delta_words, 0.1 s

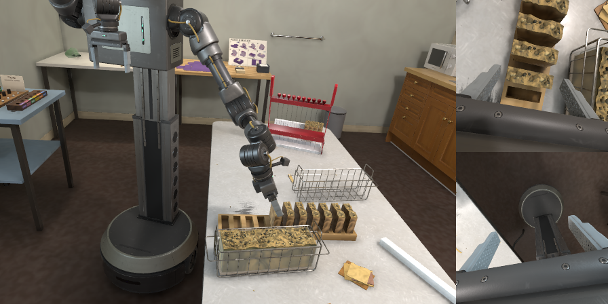R -393 256 1131, 0 100 0, -97 0 24, 110. L 213 633 900, 47 88 2, 5 0 -100, 96. Base. Camera 750, 3 44 90, 100 -7 0

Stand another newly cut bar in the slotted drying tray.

R left 1 away 1 tipaway 0 L left 12 up 45 away 9 cw 2 B500500500
